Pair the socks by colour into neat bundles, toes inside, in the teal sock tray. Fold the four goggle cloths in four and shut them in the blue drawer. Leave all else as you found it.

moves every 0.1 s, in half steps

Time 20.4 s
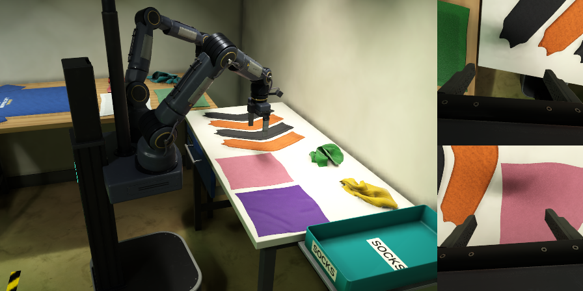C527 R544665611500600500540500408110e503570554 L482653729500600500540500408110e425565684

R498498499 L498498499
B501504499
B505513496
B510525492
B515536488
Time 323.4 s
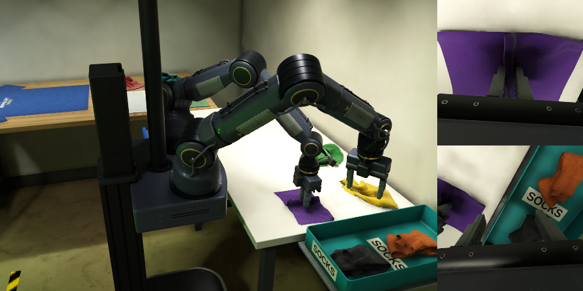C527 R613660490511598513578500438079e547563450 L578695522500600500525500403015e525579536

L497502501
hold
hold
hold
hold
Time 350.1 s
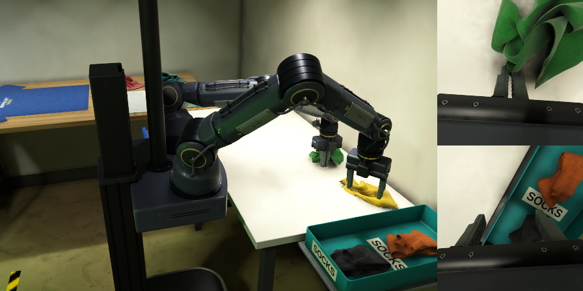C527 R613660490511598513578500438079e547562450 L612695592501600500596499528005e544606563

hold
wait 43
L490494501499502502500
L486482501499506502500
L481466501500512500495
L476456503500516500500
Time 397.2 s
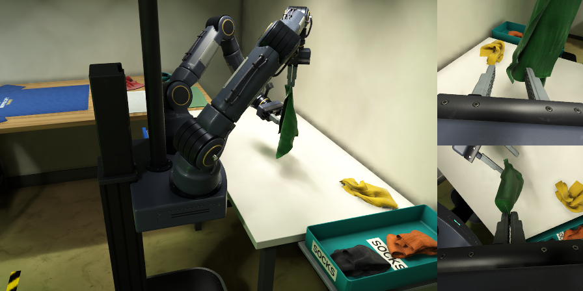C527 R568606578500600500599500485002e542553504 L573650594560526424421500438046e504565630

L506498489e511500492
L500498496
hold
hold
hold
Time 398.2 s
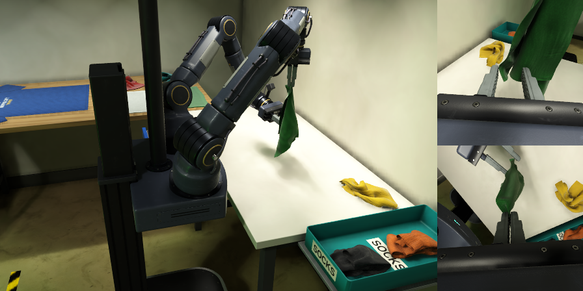C527 R568606578500600500599500485002e542553504 L574650593560526424422500438036e505564629

L499500497500500500492
hold
L500498500500500500492
L501500498
hold
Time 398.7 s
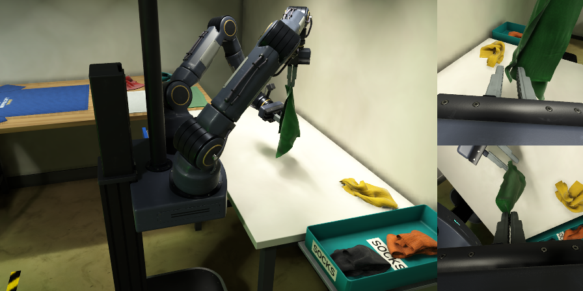C527 R568606578500600500599500485002e542553504 L574650593560526424422500438020e506565629

hold
L499498497500500500492
hold
L499500497
hold
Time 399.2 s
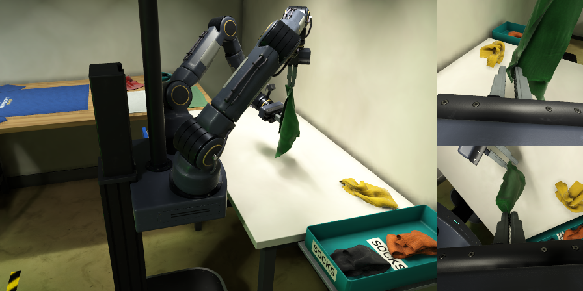C527 R568606578500600500599500485002e542553504 L575651593560525424421500438012e506565629

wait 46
L498498499500500500494
hold
L499500497
hold
hold
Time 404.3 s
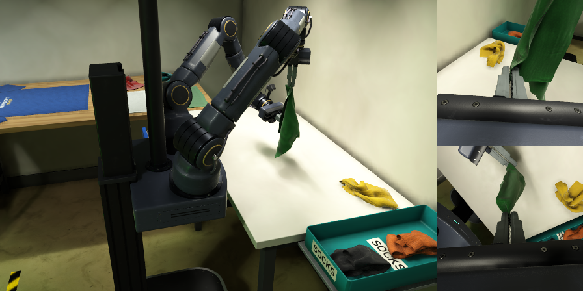C527 R568606578500600500599500485002e542553504 L575651593560525424421500438003e506565629

hold
L499498497500500500495
hold
hold
hold
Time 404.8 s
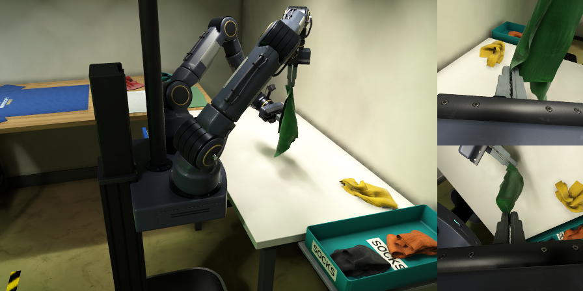C527 R568606578500600500599500485002e542553504 L575651593560525424421500438002e506565629

hold
hold
hold
hold
R497502485500496500500e507502488 L492498498507502504500
R497506471500492500500e508498473 L483496498513506509500
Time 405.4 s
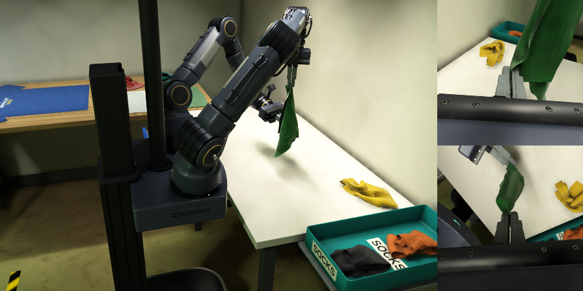C527 R567606577500600500599500486002e542553502 L574651593559527424421500438002e506564628

R497510455500488500500 L473494495517510514500
R495514447500486500500 L466492495523512517500
R495518443500484500500 L464490494527512517500
R496518445500486500500 L467488494527512517500
R496518448500486500500 L470486493527512517500
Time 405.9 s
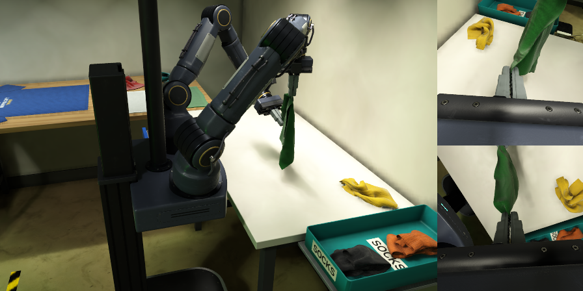C527 R567610565501600500600499498002e542550489 L567649592547549427416500446002e499553619

R495520450500486500500 L471486491527512517500
R494520451500488500500 L471486491528510515500
R495522454500488500500 L473484490529510513500
R495522454500488500500 L476482489529510513500
R496522457500490500500 L477480488529510513500
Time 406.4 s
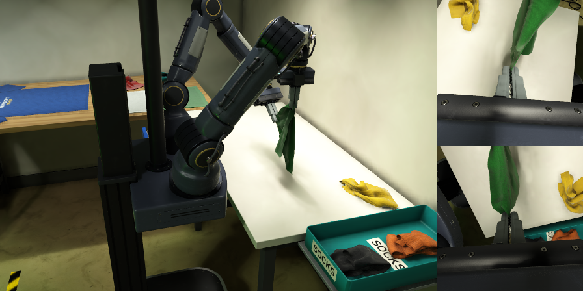C527 R566617551501600500599499512002e539548478 L559645590530575441411500455002e491543609

R496524457500490500500 L477476488530510512500
R495526459500490500500 L478474486530510512500
R494524460500490500500 L479474484530510512500
R495526463500490500500 L482470483530510512500
R494526465500492500500 L484468480529510513500
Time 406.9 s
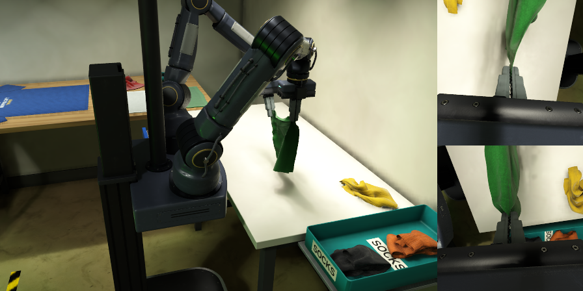C527 R565624540500600500598500521002e536546469 L553638586516591463407502464002e482537599

R495526468500492500500 L484468480529508513500e486488463
R498528467500492500500 L485466481530508512500
R497528469500494500500 L488464480530508512500
R495522477500496500500e501506485 L491472484525506509500
R495516484500496500500 L493480487518504505500
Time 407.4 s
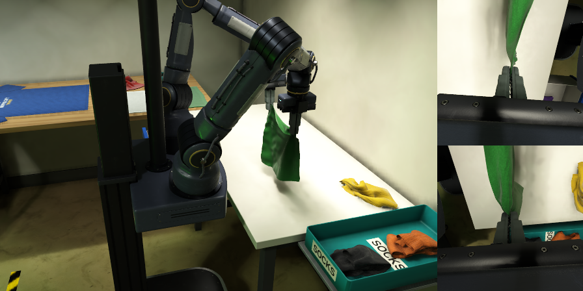C527 R565631532500600500596500527002e535547464 L551630582505599486404500471002e479534591

R498508492 L495488493
L496494498502500501500
R497498501
L498500499
hold
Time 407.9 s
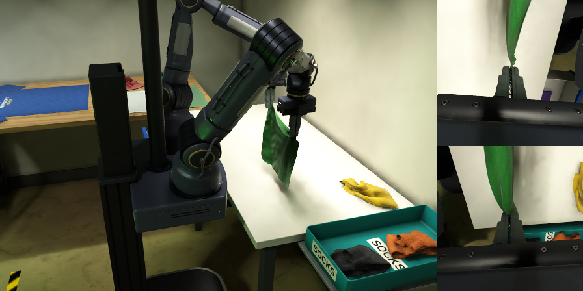C527 R564633531500600500596500528002e535547463 L550628580503600491404500471002e478534589

hold
R499500502 L497500501
R498500504
L497500501
hold
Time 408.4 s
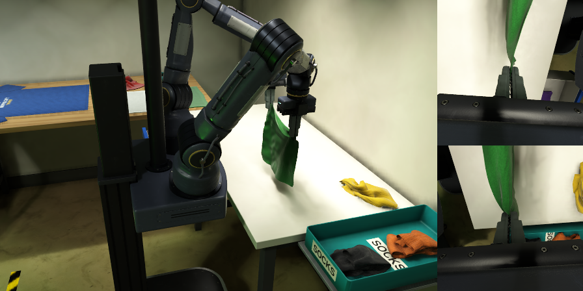C527 R564633531500600500596500528002e535547464 L550628581503600491404500471002e478534589

hold
R498498499
hold
hold
hold
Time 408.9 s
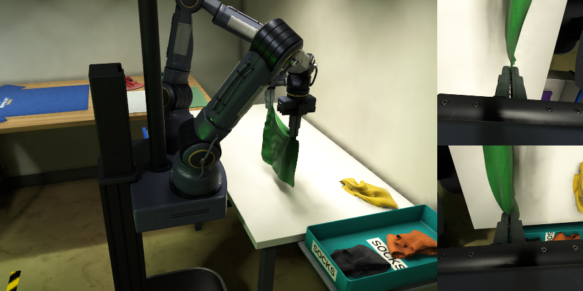C527 R564633531500600500596500528002e535547464 L550628581503600491404500471002e478534589

hold
hold
hold
hold
hold
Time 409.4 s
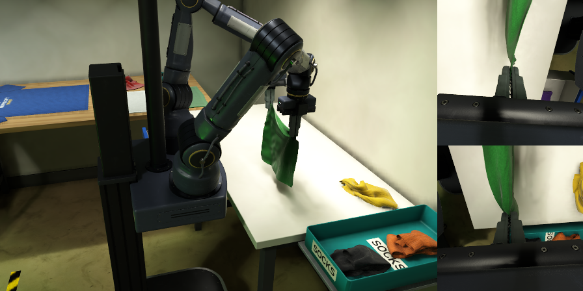C527 R564633531500600500596500528002e535547464 L550628581503600491404500471002e478534589

hold
hold
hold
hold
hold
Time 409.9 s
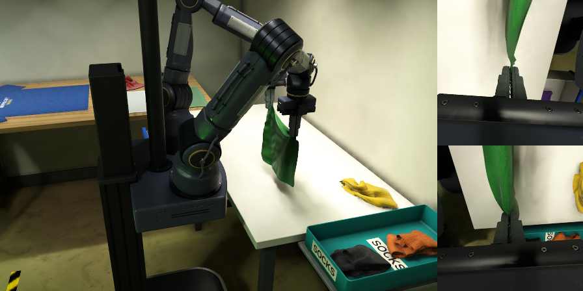C527 R564633531500600500596500528002e535547464 L550628581503600491404500471002e478534589

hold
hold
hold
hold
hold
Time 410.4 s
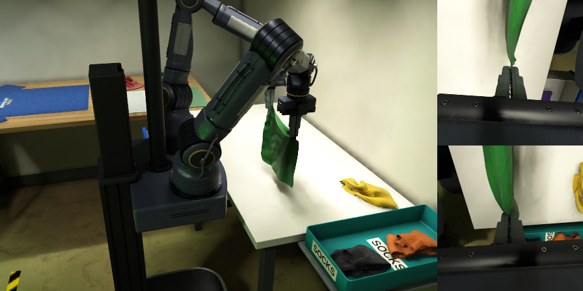C527 R564633531500600500596500528002e535547464 L550628581503600491404500471002e478534589

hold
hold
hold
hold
R499510497 L496510503505500503500
R502524496 L497522505510500503500
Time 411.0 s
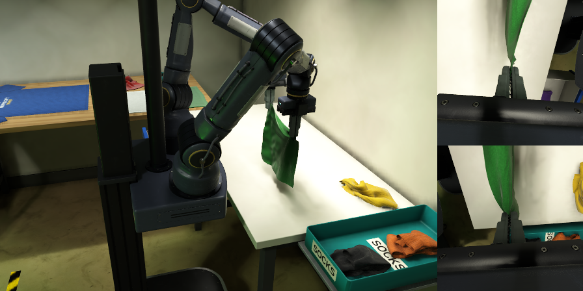C527 R564634531500600500596500528002e535547464 L550629581502600493404500471002e479534589

R506538497 L503538506512500502500
R510546499 L510546507511502501500
R519546503 L518546510
R527542508 L527542510502500501500
R534536509 L533538511
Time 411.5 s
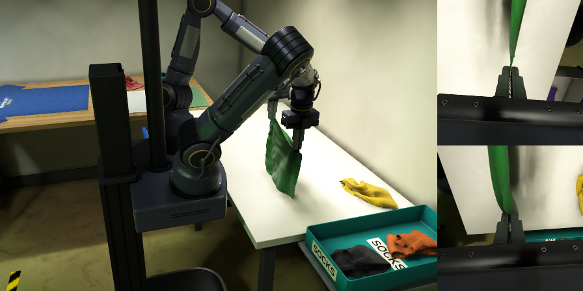C527 R569646531500600500596500528002e543552467 L554641583500600500404500472002e490537584

R535536510 L535536510
R535536510 L535536510e551520486
R533536511 L534536509
R533538511 L533538511
R533536511 L533536511
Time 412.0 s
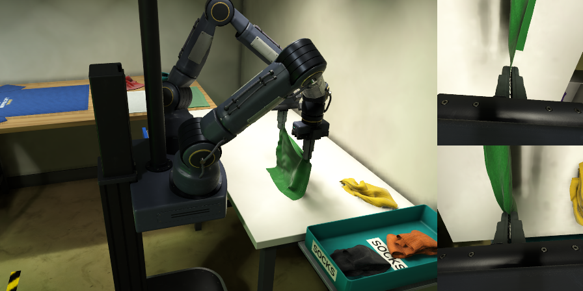C527 R579657534500600500596500528002e552560472 L564651586500600500404500472002e504543581

R534536509 L533536511
R534536509 L534536509
R535536510 L535536510
R537534511 L537534511
R537532511 L537532511
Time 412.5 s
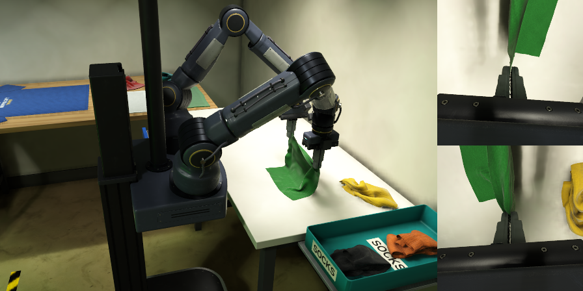C527 R590667537500600500596500528002e560568477 L575662589500600500404500472002e516551582

R537532511 L537532511
R539530512 L539532512
R541530513e524544518 L539530512
R542530511e523544517 L541528513
R540526510e521542520 L541526513
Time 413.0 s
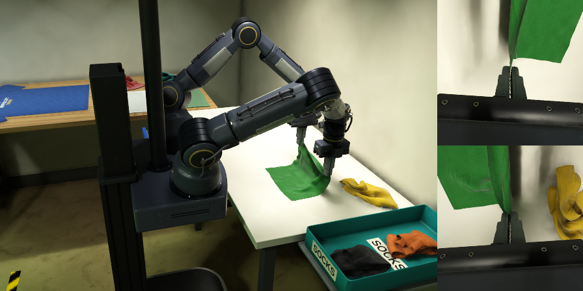C527 R601676541500600500596500528002e566579482 L586671592500600500404500472002e526562583

R531520510 L531520510
R521514507 L521514507
R512506504 L510506503
hold
hold
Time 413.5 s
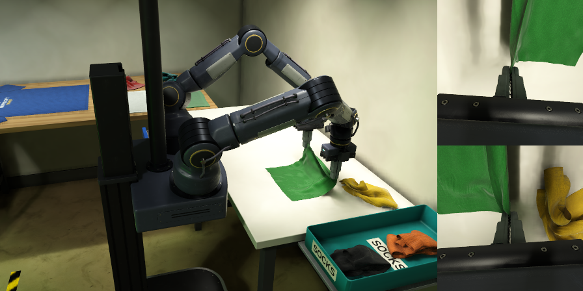C527 R607679542500600500596500528002e568584485 L592674594500600500404500472002e530567584

hold
R498498499
R495498497 L494500499501500498500
R488496496 L486500497502500496500
R481494494 L476498494501500494500
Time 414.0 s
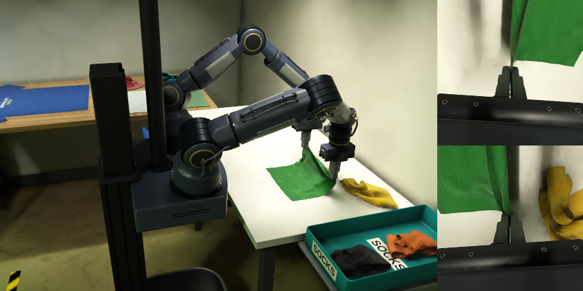C527 R605679542500600500596500528002e568583484 L590674593502600501404502472002e529566584

R473494492 L466496491503500490500e480472487
R468496492 L461498488504500488500e476468482
R466498491 L459498487505500487500e474470486
R468500492 L458500489503500486500e473472490
R466500491 L460502490503500486500
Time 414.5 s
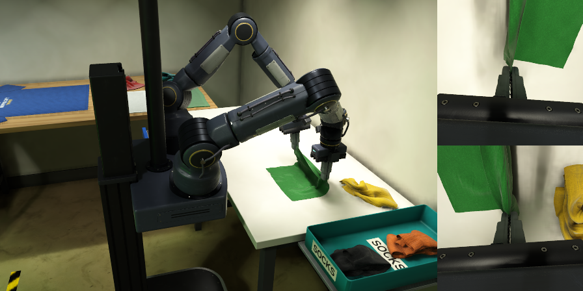C527 R597679539500600500596500528002e566578481 L579674590514599504405515472002e522557580

R466504491 L462506491505500487500
R468508492 L464510492506500485500
R468512492 L465516490504500484500
R470514493 L468520492504500484500
R470518493 L468524492505500482500
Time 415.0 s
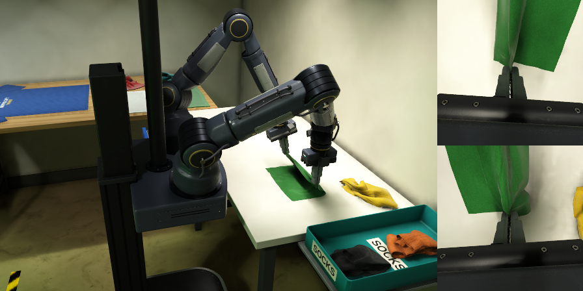C527 R589682537500600500596500528002e564576480 L570679588528595508408530473002e518553576

R470520493 L468526492505500482500
R473518492 L470526493505500482500
R475520496 L472526494506500481500
R478522495 L474528493506500481500
R479522493 L478530495506500481500
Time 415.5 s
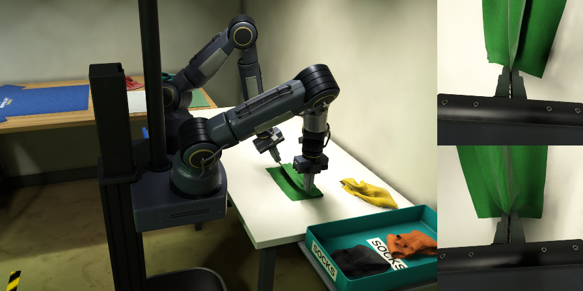C527 R582688535500600500596500528002e564576481 L563687586545588513415547475002e522557569

R481520497 L480528496505500482500
R488516498e506512501 L486520497503500486500
R492510498 L490512497502500492500
hold
hold
